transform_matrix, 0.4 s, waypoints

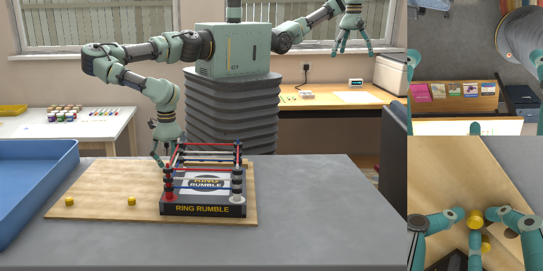R 302 -401 29, 0 0 -100, 25 97 0, 32, tips 0 -24 146, 20 12 146, -21 12 146. L 300 394 328, 0 -1 -100, 0 -100 1, 142, tips 0 82 147, 71 -41 147, -71 -41 147. Base. Camera 1346 -809 528, -83 43 -34, 47 88 -2
right matrix: -0.969 0.247 0.001 0.302 0.247 0.969 0.001 -0.401 -0.001 0.001 -1.000 0.029; gripper: 0.032; thumb: 0.000 -0.024 0.146; index: 0.020 0.012 0.146; middle: -0.021 0.012 0.146
left matrix: 1.000 -0.001 -0.001 0.300 -0.001 -1.000 -0.005 0.394 -0.001 0.005 -1.000 0.328; gripper: 0.142; thumb: 0.000 0.082 0.147; index: 0.071 -0.041 0.147; middle: -0.071 -0.041 0.147
base: 0.000 0.000 0.000

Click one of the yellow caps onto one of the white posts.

right matrix: -0.969 0.247 0.002 0.302 0.247 0.969 0.001 -0.401 -0.001 0.002 -1.000 0.029; gripper: 0.023; thumb: 0.000 -0.020 0.146; index: 0.017 0.010 0.146; middle: -0.017 0.010 0.146
left matrix: 1.000 -0.002 -0.001 0.300 -0.002 -1.000 -0.005 0.394 -0.001 0.005 -1.000 0.328
